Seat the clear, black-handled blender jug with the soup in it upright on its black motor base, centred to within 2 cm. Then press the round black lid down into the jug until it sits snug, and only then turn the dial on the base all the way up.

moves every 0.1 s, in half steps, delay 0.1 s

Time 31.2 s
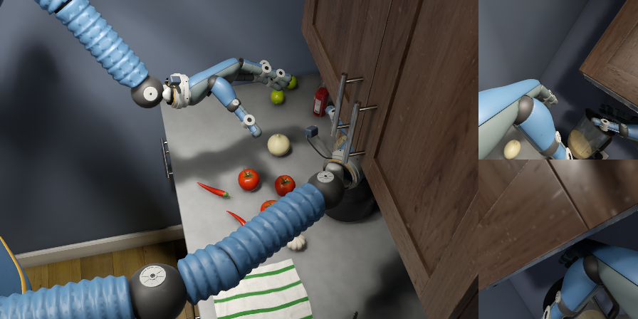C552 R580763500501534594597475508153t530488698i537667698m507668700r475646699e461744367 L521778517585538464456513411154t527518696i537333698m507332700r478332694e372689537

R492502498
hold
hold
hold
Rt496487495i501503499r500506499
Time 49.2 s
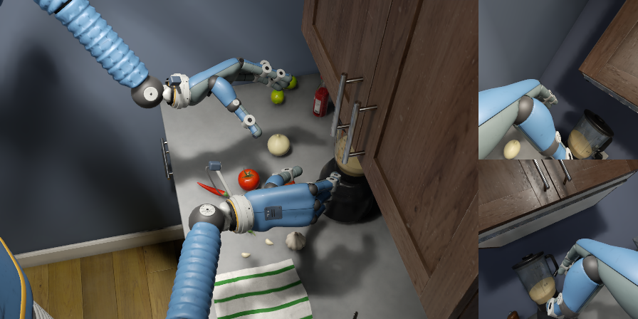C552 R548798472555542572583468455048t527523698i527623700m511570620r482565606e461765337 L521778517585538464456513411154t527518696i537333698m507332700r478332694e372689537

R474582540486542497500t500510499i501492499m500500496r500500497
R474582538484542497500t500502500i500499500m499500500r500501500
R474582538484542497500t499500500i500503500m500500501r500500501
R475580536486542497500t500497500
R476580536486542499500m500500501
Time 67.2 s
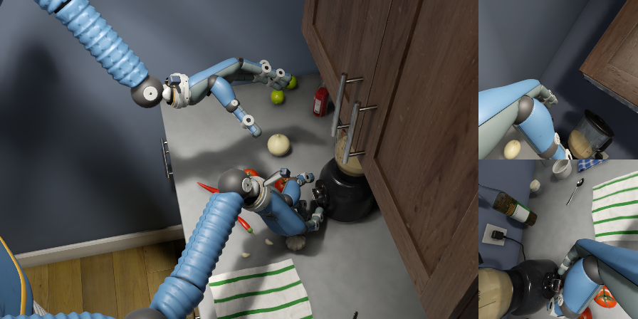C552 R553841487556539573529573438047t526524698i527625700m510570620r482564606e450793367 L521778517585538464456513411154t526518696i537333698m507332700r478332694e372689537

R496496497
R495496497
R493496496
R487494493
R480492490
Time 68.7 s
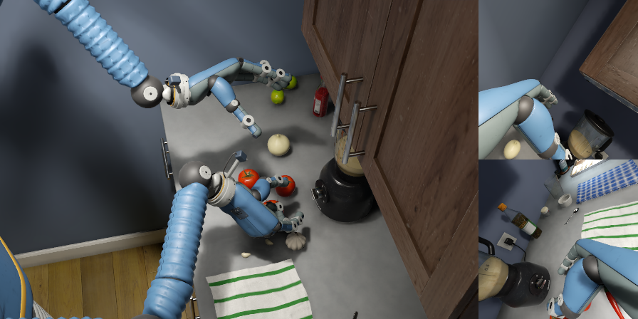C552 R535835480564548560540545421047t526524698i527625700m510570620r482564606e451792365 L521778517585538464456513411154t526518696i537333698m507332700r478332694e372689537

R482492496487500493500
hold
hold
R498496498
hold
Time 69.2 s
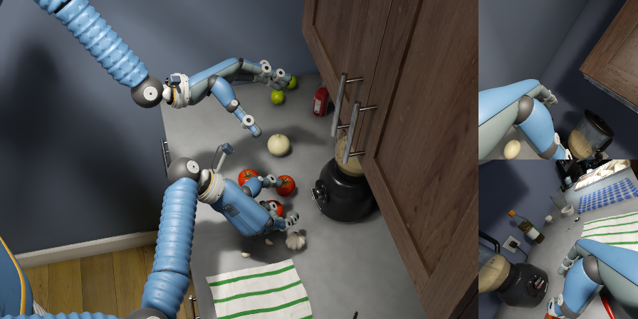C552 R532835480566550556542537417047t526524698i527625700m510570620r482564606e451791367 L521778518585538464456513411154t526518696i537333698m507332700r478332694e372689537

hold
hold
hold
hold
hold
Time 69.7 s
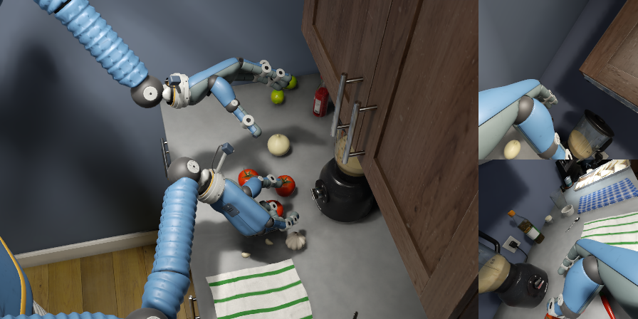C552 R532834480566550556542538417047t526524698i527625700m510570620r482564606e451791366 L521778517585538464456513411154t526518696i537333698m507332700r478332694e372689537

hold
hold
hold
hold
hold
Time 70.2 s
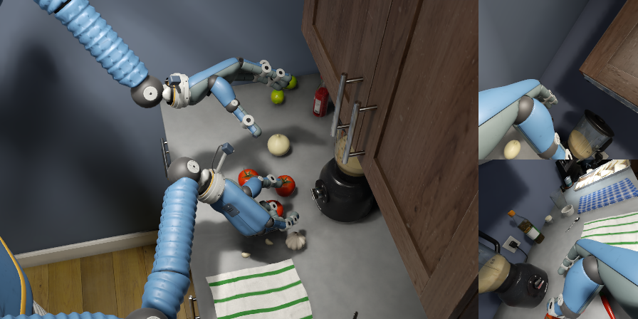C552 R532835480566550556542538417047t526524698i527625700m510570620r482564606e451791366 L521778517585538464456513411154t526518696i537333698m507332700r478332694e372689537

hold
hold
hold
hold
hold
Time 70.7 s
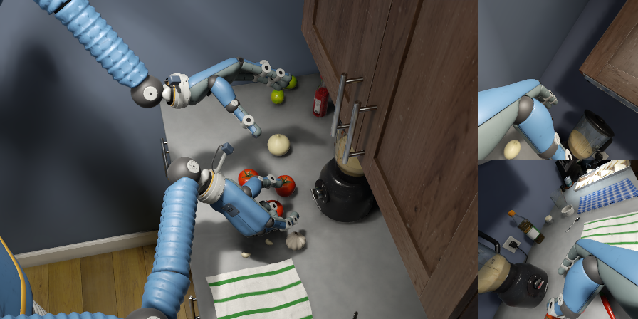C552 R532835480566550556542538417047t526524698i527625700m510570620r482564606e451791366 L521778518585538464456513411154t526518696i537333698m507332700r478332694e372689537

hold
hold
hold
hold
hold
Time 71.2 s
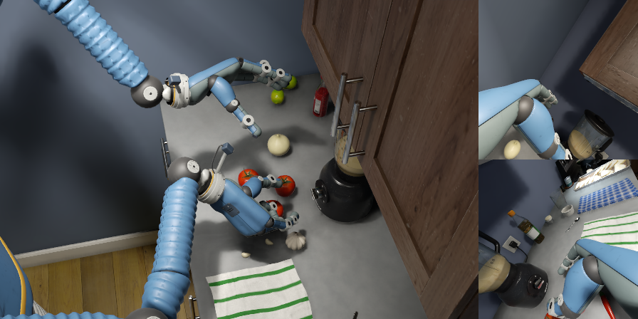C552 R532835480566550556542538417047t526524698i527625700m510570620r482564606e451791366 L521778518585538464456513411154t526518696i537333698m507332700r478332694e372689537

hold
hold
hold
hold
hold
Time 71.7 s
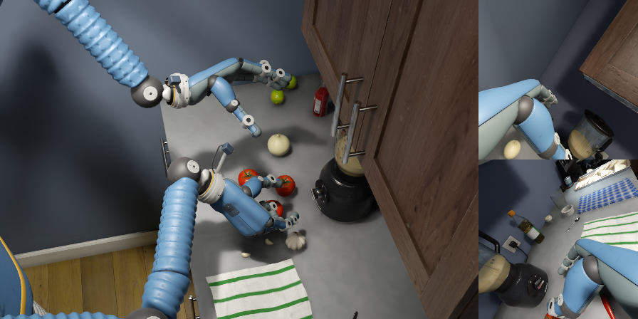C552 R532835480566550556542538417047t526524698i527625700m510570620r482564606e451791366 L521778517585538464456513411154t526518696i537333698m507332700r478332694e372689537

hold
hold
hold
hold
hold
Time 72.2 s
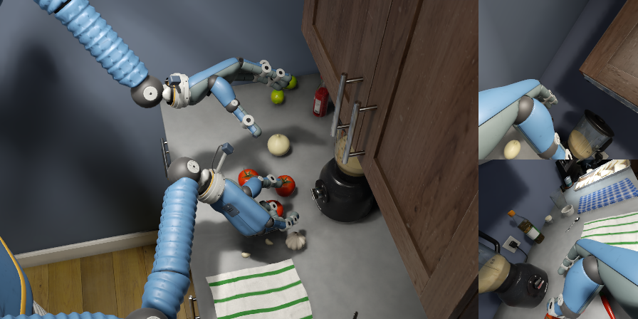C552 R532835480566550556542538417047t526524698i527625700m510570620r482564606e451791366 L521778518585538464456513411154t526518696i537333698m507332700r478332694e372689537

hold
hold
hold
hold
hold
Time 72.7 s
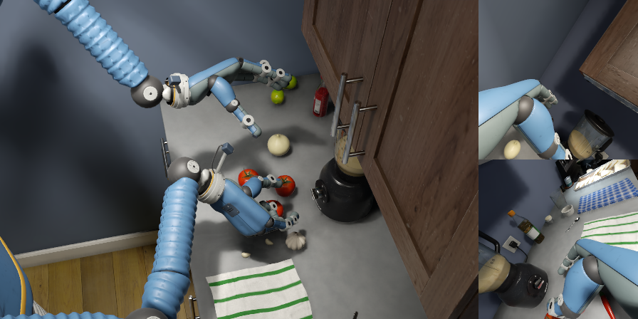C552 R532835480566550556542538417047t526524698i527625700m510570620r482564606e451791366 L521778518585538464456513411154t526518696i537333698m507332700r478332694e372689537

hold
hold
hold
hold
hold
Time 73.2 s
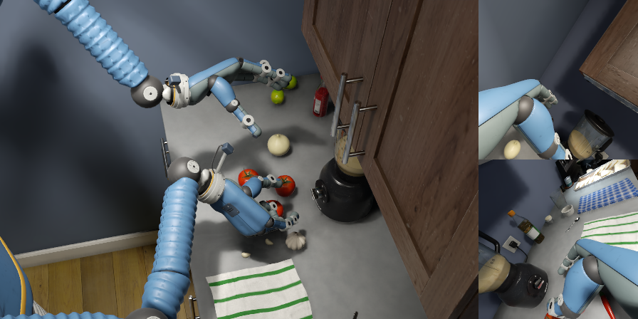C552 R532835480566550556542538417047t526524698i527625700m510570620r482564606e451791366 L521778517585538464456513411154t526518696i537333698m507332700r478332694e372689537

hold
hold
hold
hold
hold
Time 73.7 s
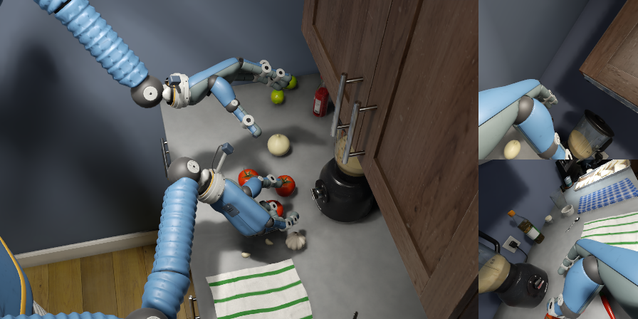C552 R532835480566550556542538417047t526524698i527625700m510570620r482564606e451791366 L521778517585538464456513411154t526518696i537333698m507332700r478332694e372689537

hold
hold
hold
hold
hold
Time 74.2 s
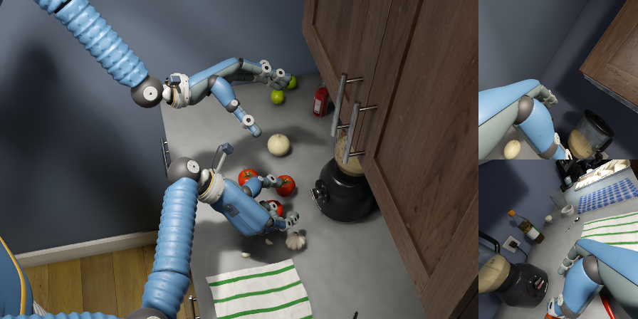C552 R532835480566550556542538417047t526524698i527625700m510570620r482564606e451791366 L521778518585538464456513411154t526518696i537333698m507332700r478332694e372689537

hold
hold
hold
hold
hold
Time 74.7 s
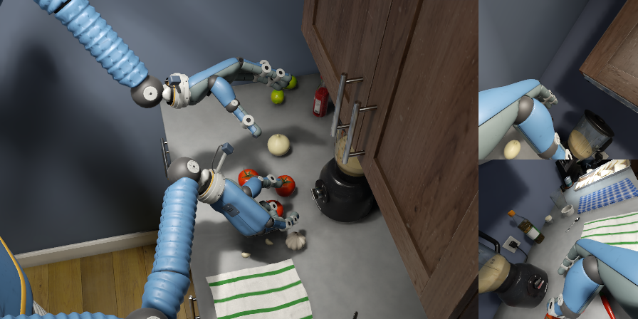C552 R532835480566550556542538417047t526524698i527625700m510570620r482564606e451791366 L521778517585538464456513411154t526518696i537333698m507332700r478332694e372689537

hold
hold
hold
hold
hold
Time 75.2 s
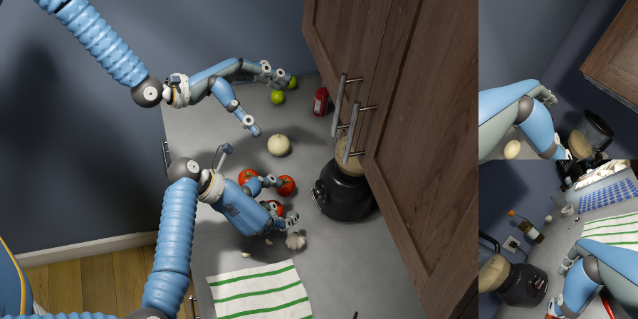C552 R532835480566550556542538417047t526524698i527625700m510570620r482564606e451791366 L521778518585538464456513411154t526518696i537333698m507332700r478332694e372689537

hold
hold
hold
hold
hold
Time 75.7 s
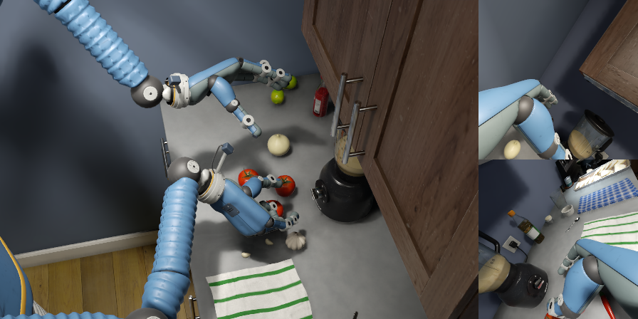C552 R532835480566550556542538417047t526524698i527625700m510570620r482564606e451791366 L521778518585538464456513411154t526518696i537333698m507332700r478332694e372689537

hold
hold
hold
hold
hold
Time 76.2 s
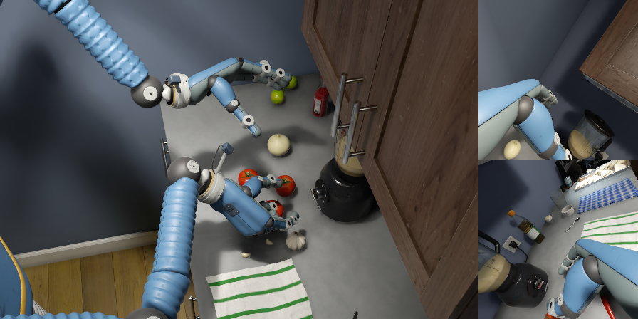C552 R532835480566550556542538417047t526524698i527625700m510570620r482564606e451791366 L521778517585538464456513411154t526518696i537333698m507332700r478332694e372689537

hold
hold
hold
hold
hold
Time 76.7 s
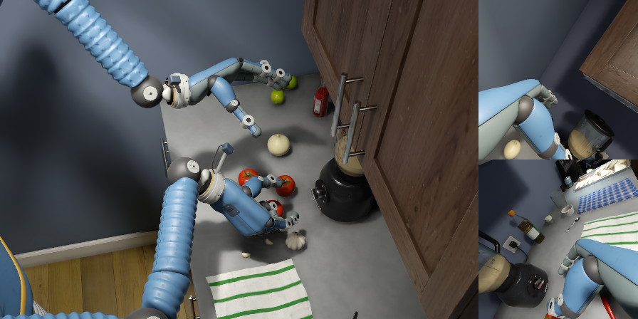C552 R532835480566550556542538417047t526524698i527625700m510570620r482564606e451791366 L521778518585538464456513411154t526518696i537333698m507332700r478332694e372689537

hold
hold
hold
hold
hold
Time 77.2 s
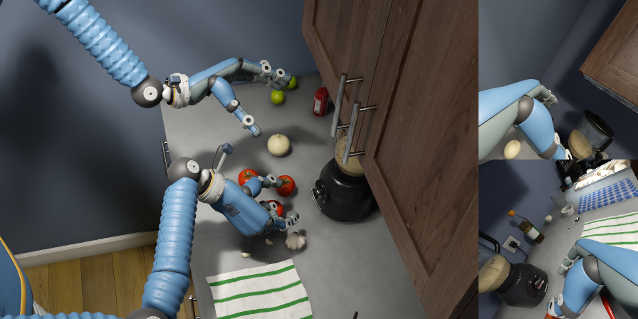C552 R532835480566550556542538417047t526524698i527625700m510570620r482564606e451791366 L521778518585538464456513411154t526518696i537333698m507332700r478332694e372689537

hold
hold
hold
hold
hold
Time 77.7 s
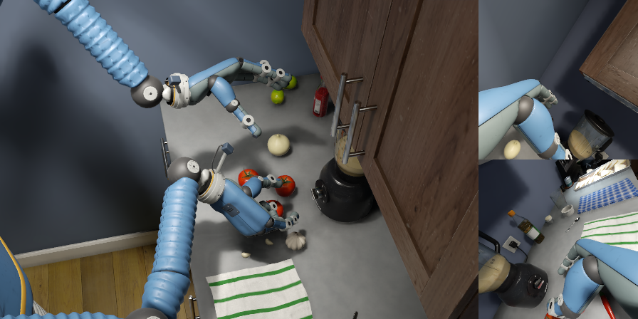C552 R532835480566550556542538417047t526524698i527625700m510570620r482564606e451791366 L521778518585538464456513411154t526518696i537333698m507332700r478332694e372689537

hold
hold
hold
hold
hold
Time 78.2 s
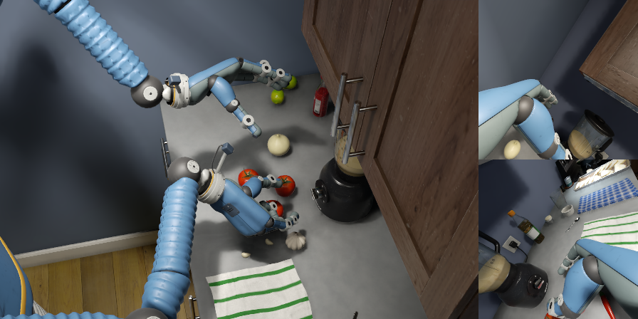C552 R532835480566550556542538417047t526524698i527625700m510570620r482564606e451791366 L521778517585538464456513411154t526518696i537333698m507332700r478332694e372689537

done
